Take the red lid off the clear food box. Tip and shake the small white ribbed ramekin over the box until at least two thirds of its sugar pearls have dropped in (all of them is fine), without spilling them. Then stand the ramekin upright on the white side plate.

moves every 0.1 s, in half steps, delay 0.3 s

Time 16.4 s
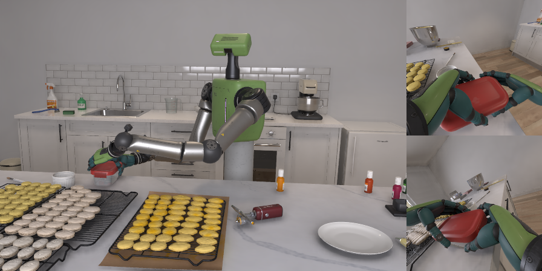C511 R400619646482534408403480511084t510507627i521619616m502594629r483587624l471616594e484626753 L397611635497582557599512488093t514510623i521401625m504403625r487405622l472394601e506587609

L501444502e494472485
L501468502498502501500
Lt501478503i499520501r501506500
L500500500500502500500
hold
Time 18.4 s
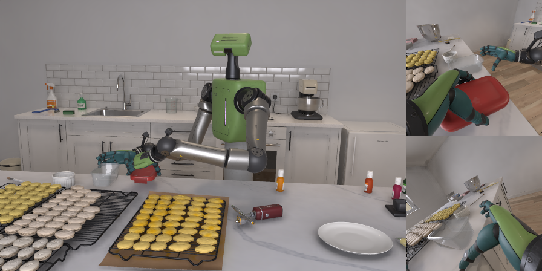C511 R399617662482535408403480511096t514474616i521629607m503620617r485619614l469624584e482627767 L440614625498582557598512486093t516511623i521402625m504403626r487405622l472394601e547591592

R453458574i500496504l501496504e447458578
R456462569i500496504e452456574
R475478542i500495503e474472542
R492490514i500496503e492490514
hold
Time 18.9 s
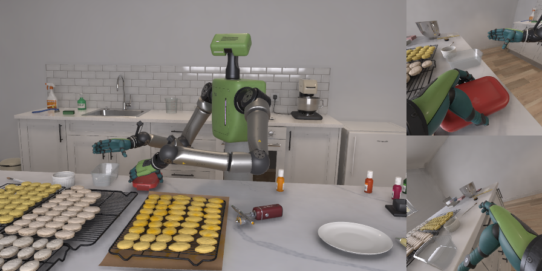C511 R388607682482535408403480512096t515471613i521626610m504623615r487623611l471620589e471620787 L442620624498582557598512486093t516511623i521402625m504403626r488405622l472394601e550593593

Rl500500501
R500502500
L500504500
L500508500
L500510500t498480503m501511500
L500510500e503496497
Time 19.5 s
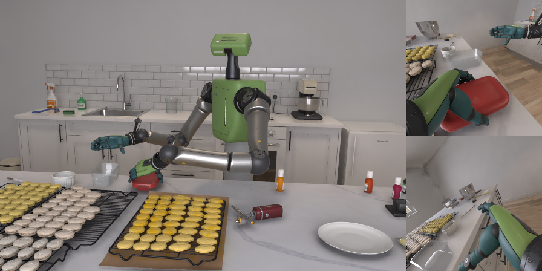C511 R386605685482535408403480511096t515471613i521622614m504623615r487623611l471619590e467616793 L441620624498582557598512486093t516511623i521402625m504403626r488405622l472394601e550593593

L500510500e503496497
L502508499e503500501
L502512499
L500500500
hold
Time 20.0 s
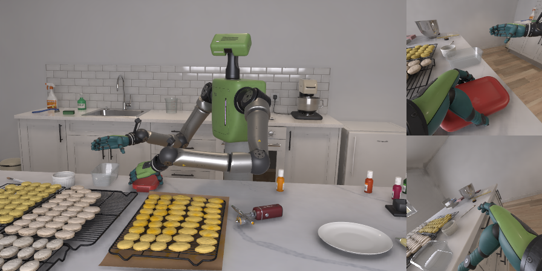C511 R386605686482535408403480511096t515471613i521622614m504623615r487623611l471619591e468616793 L441622624498582557598512486093t516511623i521402625m505404626r488405622l472394601e550593593

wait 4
Lt499489502i500511501m500506500r500503500
Lt500499500i500501500m500501500r500501500
Lt500501500i500499500m500499500r500499500l500499499
Lt500502500i500499500m500499500r500499500l500498499
Lt499502500i500499500m500498500r500498500l500497498
Lt500501500i500499501m500498500r500497500l500497498
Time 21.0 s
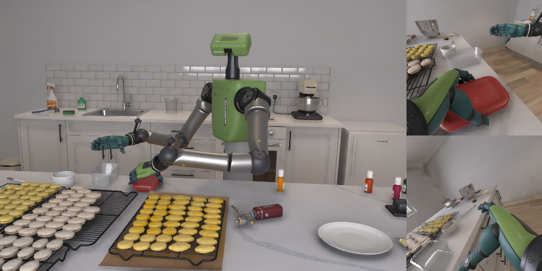C511 R386605685482535408403480511096t515471613i521622614m504623615r487623611l471619591e468617793 L442622624498582557598512486095t517512622i521401625m505402626r488405622l472394601e550593593

Lt499502499i500493499m500491500r500489500l500493494
Lt499505496i499487495m500487496r500485496l499489490
Lt498511493i499488494m500486494r500484494l499490491
Lt498507495i500492495m499490494r500489494
Lt499503498i500494496
Lt500499500i500495495
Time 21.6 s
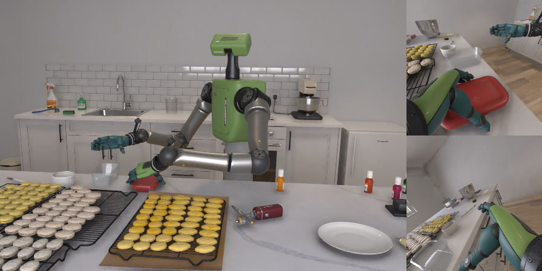C511 R386605685482535408403480511096t515471613i521622614m504623615r487623611l471619591e468616793 L442622624498582557598512486096t516521619i521391623m505390623r488390620l471383592e550593593

Lt501498501i500495496l500501502
Ll501503503
Ll501504504
Ll501503503
L500486500l500502502
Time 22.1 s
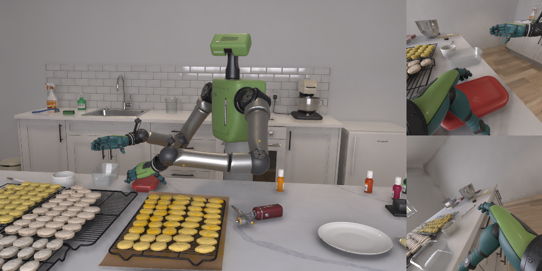C511 R386605685482535408403480511096t515471613i521622614m504623615r487623611l471619591e468616793 L442622624498582557598512486096t515524616i521384618m504383619r488382615l471380589e550593593

L500456500
L497434499
L490424497
L478428498500494500500
L458438497503482501500
